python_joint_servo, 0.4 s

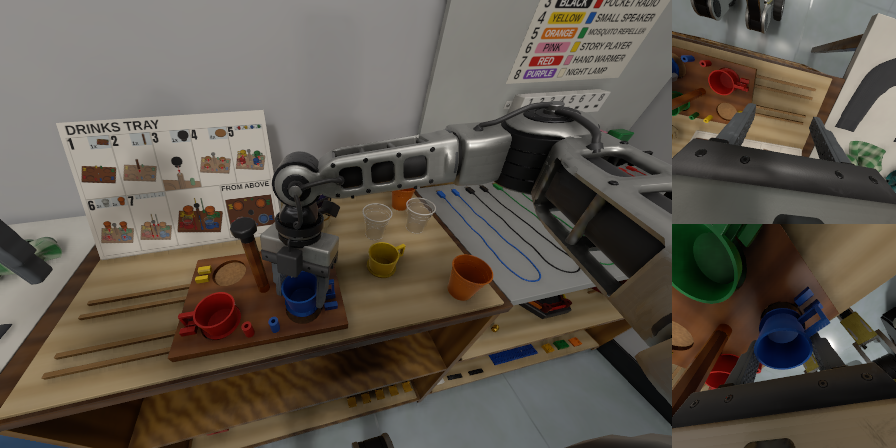R joints 92 21 -99 101 -79 77 110, 366 -10 77, -18 11 -98, -52 -86 0, 65. L joints 113 71 -89 119 -72 107 -130, 345 300 242, 0 0 -100, 0 100 0, 76. Torso joints 344. Base. Head -13 41. Camera 122 -18 445, 73 -16 -66, -22 -98 0
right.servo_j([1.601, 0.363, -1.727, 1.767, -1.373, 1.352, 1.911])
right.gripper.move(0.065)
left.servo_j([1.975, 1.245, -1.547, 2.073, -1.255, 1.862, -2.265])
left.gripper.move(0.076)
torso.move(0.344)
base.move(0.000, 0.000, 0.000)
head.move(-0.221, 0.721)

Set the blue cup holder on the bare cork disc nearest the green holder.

right.servo_j([1.563, 0.353, -1.756, 1.757, -1.417, 1.317, 1.911])
right.gripper.move(0.056)
